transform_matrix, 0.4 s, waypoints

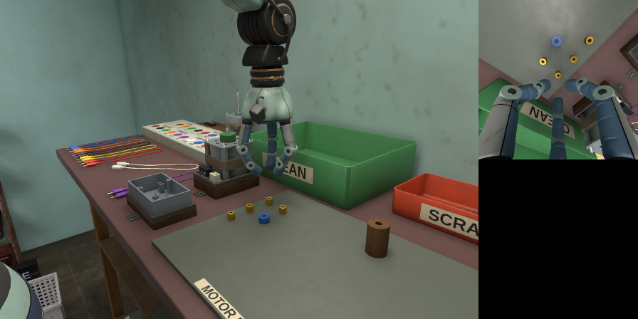R 480 23 89, -1 0 -100, -16 99 0, 26, tips 0 -21 147, 18 10 146, -18 10 146. Base. Camera 93 -427 300, 55 77 -31, 80 -59 -5
matrix: -0.988 -0.156 -0.011 0.480 -0.156 0.988 -0.005 0.023 0.011 -0.003 -1.000 0.089; gripper: 0.026; thumb: 0.000 -0.021 0.147; index: 0.018 0.010 0.146; middle: -0.018 0.010 0.146
base: 0.000 0.000 0.000

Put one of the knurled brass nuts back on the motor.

matrix: -0.988 -0.156 -0.007 0.480 -0.156 0.988 -0.005 0.023 0.008 -0.004 -1.000 0.045; thumb: 0.000 -0.021 0.146; index: 0.018 0.010 0.147
